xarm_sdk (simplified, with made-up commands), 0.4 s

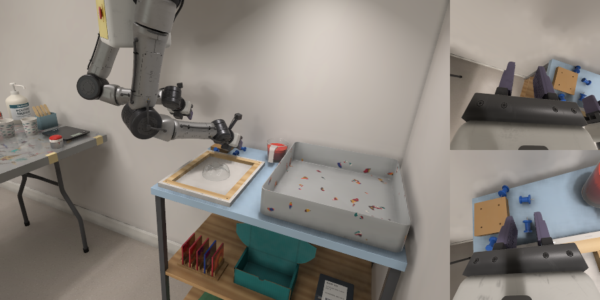R 400 -12 58, 68 46 -57, 56 -83 0, 33. L 242 187 154, 53 58 -61, 74 -67 0, 36. Base. Camera -182 -1059 518, 42 83 -38, 90 -44 3
right.set_servo_cartesian([399.8, -11.6, 57.6, -180.0, -55.6, 34.3])
right.set_gripper_position(303)
left.set_servo_cartesian([241.7, 186.8, 153.6, 179.6, -52.1, 48.3])
left.set_gripper_position(326)
base.move(0.0, 0.0, 0.0)

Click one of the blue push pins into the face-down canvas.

right.set_servo_cartesian([398.8, -12.6, 33.3, -179.9, -55.6, 34.2])
left.set_servo_cartesian([241.7, 186.7, 153.6, 179.5, -52.0, 48.3])
base.move(-0.1, 0.1, 0.0)
